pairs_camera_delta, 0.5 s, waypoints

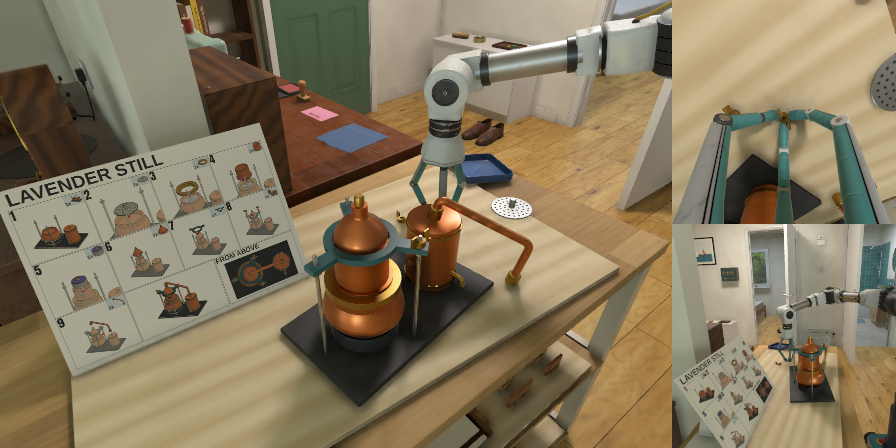R 221 -12 925, 7 81 59, 81 30 -50, 14, tips 0 -14 199, 11 8 200, -10 6 199. Base. Camera 1329, -7 -81 -58

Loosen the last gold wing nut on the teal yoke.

position x=-5 y=-59 z=-47 rotation rx=-0.3 ry=+0.2 rz=+0.3 grip=+25 thumb thumb_x=+0 thumb_y=-13 thumb_z=+0 index index_x=+12 index_y=+6 index_z=+0 middle middle_x=-13 middle_y=+8 middle_z=+0 | base forward=+0 left=+0 turn_left=+0.0
